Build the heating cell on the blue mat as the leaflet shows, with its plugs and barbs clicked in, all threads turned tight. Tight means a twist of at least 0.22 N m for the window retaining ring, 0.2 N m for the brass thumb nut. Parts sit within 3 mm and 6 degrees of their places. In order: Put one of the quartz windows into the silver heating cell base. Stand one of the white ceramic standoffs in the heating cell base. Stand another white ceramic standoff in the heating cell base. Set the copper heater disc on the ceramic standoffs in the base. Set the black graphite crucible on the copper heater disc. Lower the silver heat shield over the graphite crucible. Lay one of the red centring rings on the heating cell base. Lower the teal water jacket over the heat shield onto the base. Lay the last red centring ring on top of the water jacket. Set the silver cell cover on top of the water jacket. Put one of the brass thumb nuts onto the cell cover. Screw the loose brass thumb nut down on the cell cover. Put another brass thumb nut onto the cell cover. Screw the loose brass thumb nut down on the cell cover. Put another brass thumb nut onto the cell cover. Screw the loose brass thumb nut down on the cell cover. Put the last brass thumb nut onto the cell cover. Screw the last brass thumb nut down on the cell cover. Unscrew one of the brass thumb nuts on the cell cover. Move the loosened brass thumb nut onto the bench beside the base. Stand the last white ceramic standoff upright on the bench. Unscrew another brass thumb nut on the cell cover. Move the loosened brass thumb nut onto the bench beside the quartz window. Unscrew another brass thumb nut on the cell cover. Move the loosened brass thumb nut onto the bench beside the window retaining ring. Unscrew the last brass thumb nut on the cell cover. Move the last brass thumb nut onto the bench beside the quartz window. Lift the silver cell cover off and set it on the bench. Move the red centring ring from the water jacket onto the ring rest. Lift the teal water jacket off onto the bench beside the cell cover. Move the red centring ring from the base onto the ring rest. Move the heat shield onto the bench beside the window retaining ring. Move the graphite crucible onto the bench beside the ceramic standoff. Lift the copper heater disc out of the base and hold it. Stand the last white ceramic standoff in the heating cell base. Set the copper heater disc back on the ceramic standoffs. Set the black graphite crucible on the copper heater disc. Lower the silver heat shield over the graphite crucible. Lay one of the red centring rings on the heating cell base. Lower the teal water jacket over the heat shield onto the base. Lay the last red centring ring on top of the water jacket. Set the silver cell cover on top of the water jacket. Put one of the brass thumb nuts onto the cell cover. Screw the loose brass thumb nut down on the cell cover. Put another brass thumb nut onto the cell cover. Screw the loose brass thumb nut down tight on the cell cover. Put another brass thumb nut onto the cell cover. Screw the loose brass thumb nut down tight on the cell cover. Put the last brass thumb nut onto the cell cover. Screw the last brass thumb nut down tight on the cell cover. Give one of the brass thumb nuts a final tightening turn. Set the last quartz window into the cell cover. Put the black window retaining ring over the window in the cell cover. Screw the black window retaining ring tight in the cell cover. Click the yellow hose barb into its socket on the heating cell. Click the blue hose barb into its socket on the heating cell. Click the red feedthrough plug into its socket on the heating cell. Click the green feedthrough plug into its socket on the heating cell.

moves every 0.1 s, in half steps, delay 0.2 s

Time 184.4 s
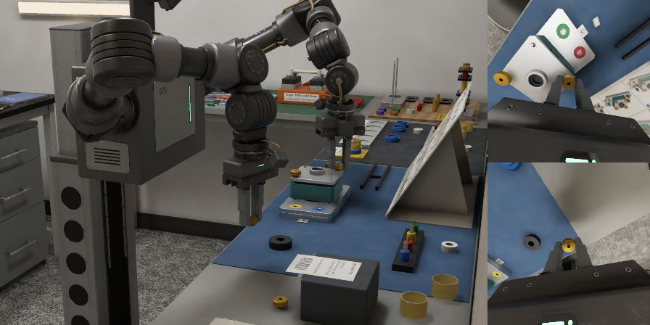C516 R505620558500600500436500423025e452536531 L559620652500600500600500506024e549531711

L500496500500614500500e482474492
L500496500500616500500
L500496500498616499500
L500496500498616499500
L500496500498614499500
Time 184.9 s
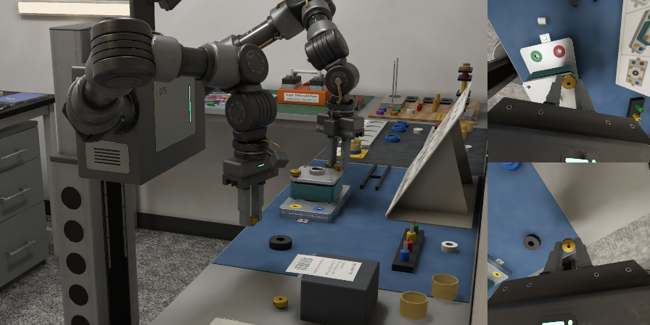C516 R505620558500600500436500423025e452536531 L559620652499600500554500416024e545525710

L500496500499616497500e491490496
L500496500499616497500
L500496500498610499500e500498500
L501496498500584500500
L501496498500558500500
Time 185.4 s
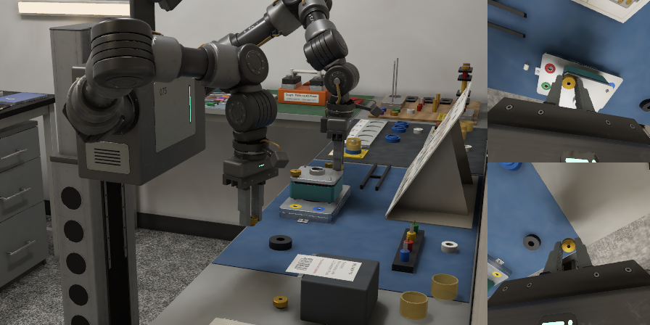C516 R505619558500600500436500423025e452536531 L559620653499600500456500410024e543523708

L501496498498544499500
L501496498498540499500e506506507
L501496498498540499500
L501496498498540499500
L501496498498540499500
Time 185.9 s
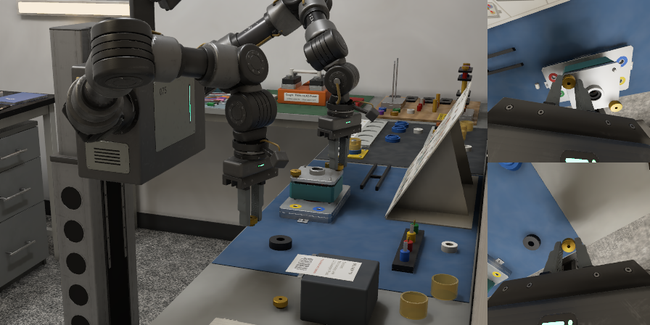C516 R505620558500600500436500423025e452536531 L559620653500600500421500438024e544523708

L501496498500540500500
L501496498500540500500
L501496498500540500500e506506507
L501496498498540499500
L501496498497540501500
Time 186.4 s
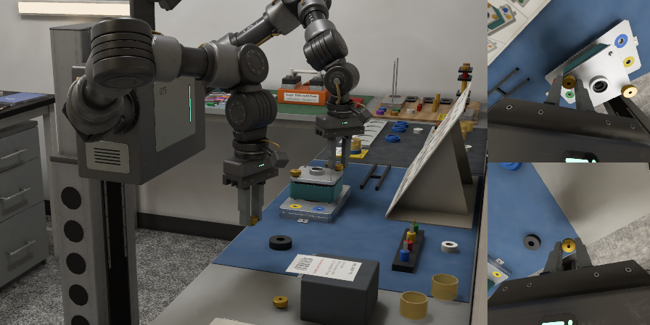C516 R505620558500600500436500423025e452536531 L559620653500600501404500471024e543523708

L501496498497540501500
L500496500500540500500
L500496500500540500500e503502503
L500496500500540500500
L500496500500540500500
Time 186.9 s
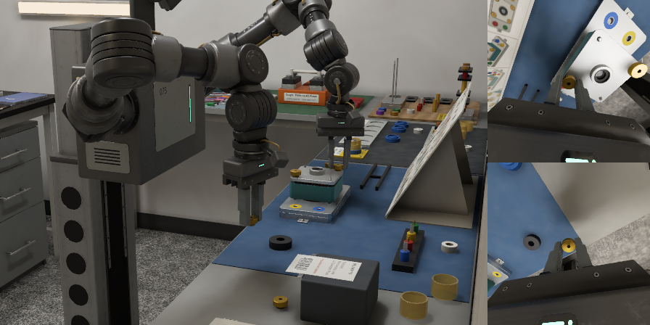C516 R505620558500600500436500423025e452536531 L559620653500600500400500507024e543523708

L500496500500538500500
L500496500500540500500
L500496500498538499500
L500496500498530499500e501500503
L500496500500520500500
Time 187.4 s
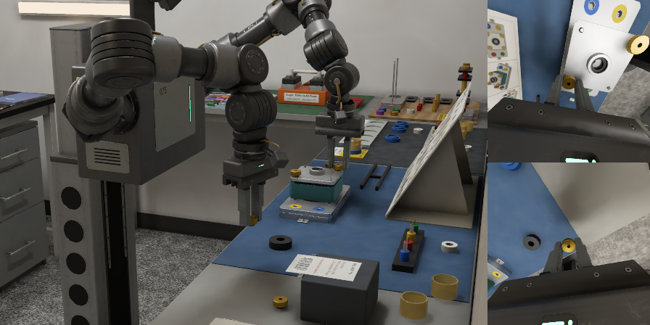C516 R505620558500600500436500423025e452536531 L559620652500600500409500541024e543522708

L500496500500516500500e507508503
L500496500500514500500
L500496500500514500500
L500496500500514500500
L500496500500516500500
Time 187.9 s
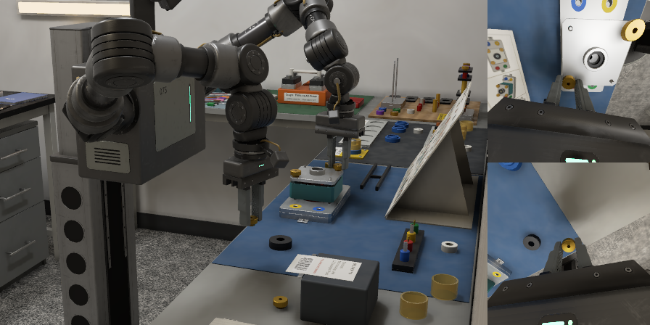C516 R505620558500600500436500423025e452536531 L559620652500600500416500554024e544523709

L500500500500498500500
hold
hold
hold
hold
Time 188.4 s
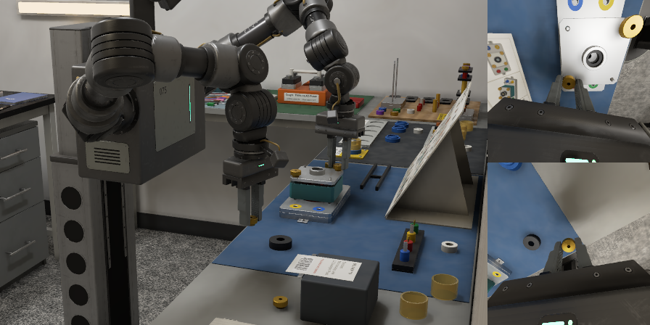C516 R505620558500600500436500423025e452536531 L559620652500600500417500556024e544523708

L500500500500510500500
L500500500500522500500
L500500500500520500500
hold
hold
L500500500500502500511
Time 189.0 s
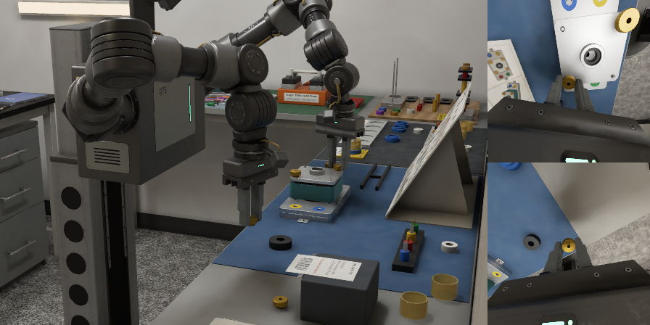C516 R505620558500600500436500423025e452536531 L559620652500600500422500563024e544523708

hold
hold
hold
R500498504500498500500 L499494502
R506498522500482500500e513480516 L501472507
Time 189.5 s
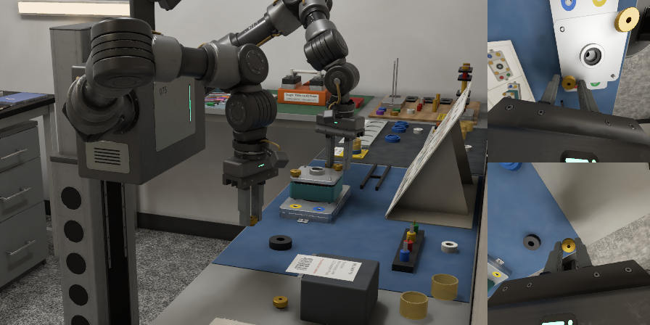C516 R505620558500600500436500423025e452536531 L559620652500600500423500564035e543523708

R515496543500464500500e527468529 L506452518500498500503
R523490570500444500500e544468540 L520456556500490500500
R532490591500426500500e556474547 L533474598500484500500e515496595
R537490604500416500500e566476555 L542490623500480500500e527514619
R538490607500414500500e568476561 L542500630500478500500e525524623
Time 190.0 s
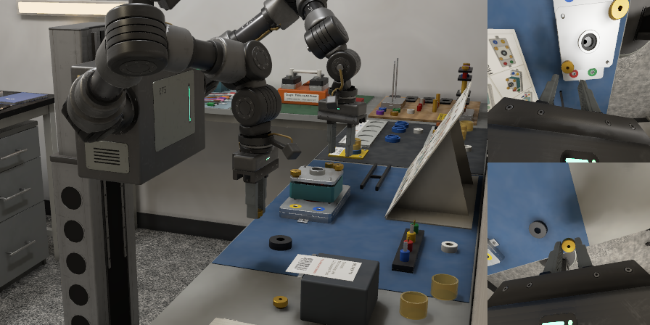C516 R509618571500600499470499405025e461529539 L563612663500600500419500559038e543519720

R536490606502414501500e566478566 L530506631500472500500
R533490603502414501500e562480569 L517512632500466500500
R533490603503414499500e559480576 L501516633503466499500
R534490605501414498500 L489522632503470499500
R535490603500414500500 L480526628500476500500
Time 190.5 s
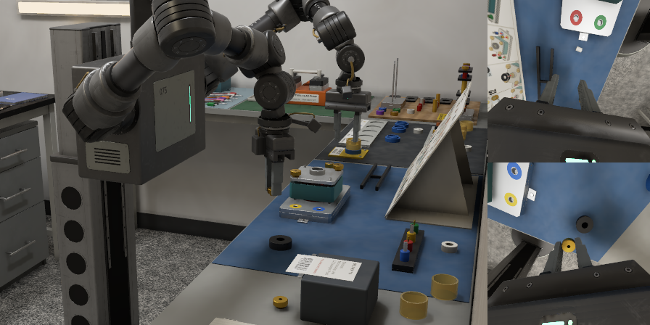C516 R519616599500600500547500412025e478523557 L570614698500600500407500536038e545524752

R535490603500414500500 L475532624500480500500
R537490604502412501500 L474552604502482501500
R536490606502412501500 L479566576502486501500e496570572
R536490601500414500500 L490562539502492501500e507558540
R536490601501414498500 L498548514e510534513
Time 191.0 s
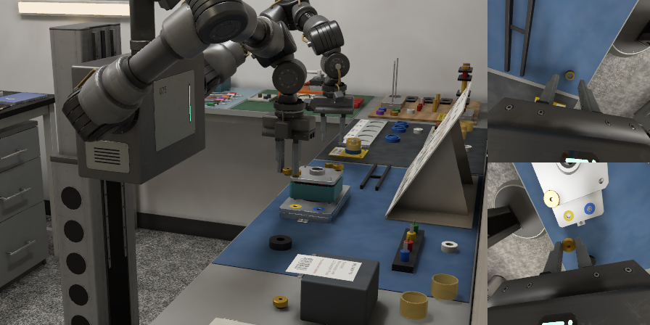C516 R528613627500600500596500472025e491520581 L564626727500600500402500518038e540537780

R536490601503414499500 L499528502e509516499
R534492601502414501500 L498516499e505508498
R531500593500420500500
R525510575501434498500
R515522547501458498500
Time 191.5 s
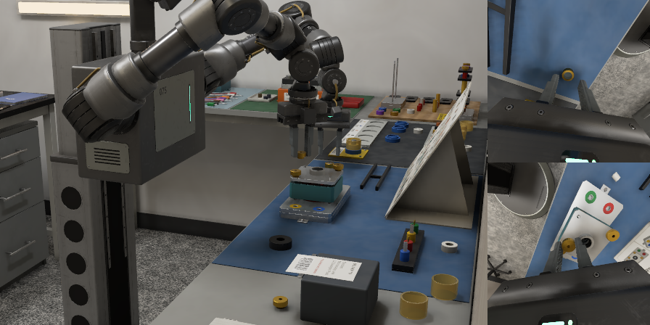C516 R538612653499600499588501547025e496519609 L563633729500600500401500517038e542542781

R508528518503480499500
R503524503
R500514500500498500500
hold
hold
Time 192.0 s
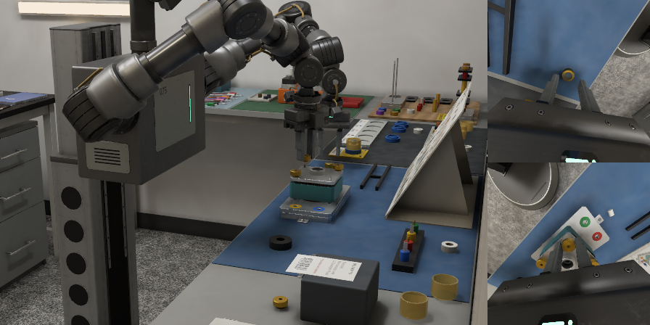C516 R540617660500600500577500564025e498523616 L564633729500600500401500517038e542542781

hold
hold
hold
hold
hold
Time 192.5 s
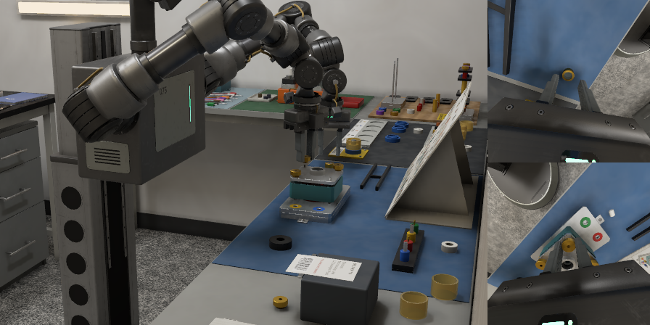C516 R540617660500600500577500564025e498523616 L564633729500600500401500517038e542542781

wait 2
R500504500
R500508500
R499510497
R499508497
R498508499
R500508500
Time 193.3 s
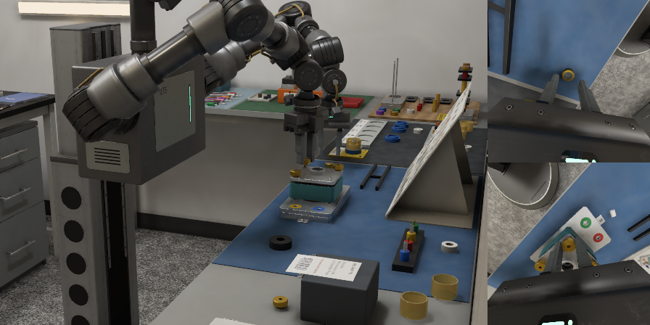C516 R540619660500600500577500564025e499524616 L564633729500600500401500517038e542542781

R500500500
hold
hold
hold
hold
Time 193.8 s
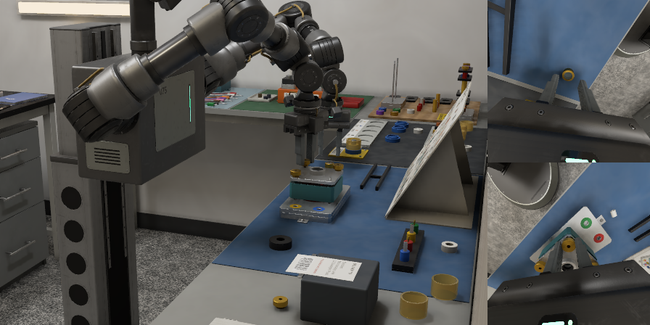C516 R540620660500600500577500564025e499524616 L563633729500600500401500517038e542542781

hold
R500500500500548500500
R500500500500594500500
R500500500500612500500
R500500500500616500500
R500500500500616500500
R500500500500616500500
